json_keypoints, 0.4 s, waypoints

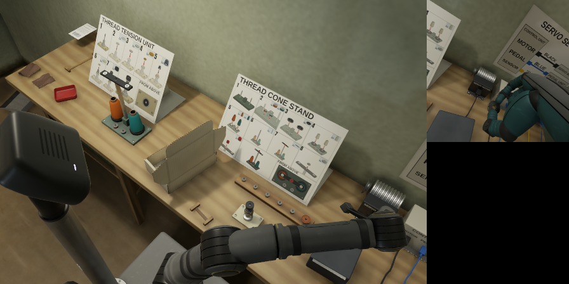R 424 -315 285, 5 20 -98, 97 -26 -1, 7, tips 15 24 91, 15 51 92, 5 38 53. Base. Camera -132 -270 1108, 49 39 -78, 62 -78 0
{"arm": {"points": [418.2, -338.7, 402.2, 410.9, -311.1, 284.9, 437.3, -318.3, 284.7], "thumb": [15.2, 24.4, 90.9], "index": [15.3, 51.0, 91.7], "middle": [5.4, 37.6, 52.9]}, "base": [0.0, 0.0, 0.000]}

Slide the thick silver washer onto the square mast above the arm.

{"arm": {"points": [418.2, -337.8, 402.5, 414.5, -311.3, 285.1, 433.8, -316.5, 285.0], "thumb": [15.7, 28.5, 88.9], "index": [16.0, 46.9, 89.7], "middle": [5.3, 37.7, 53.2]}, "base": [0.3, 83.4, -0.001]}
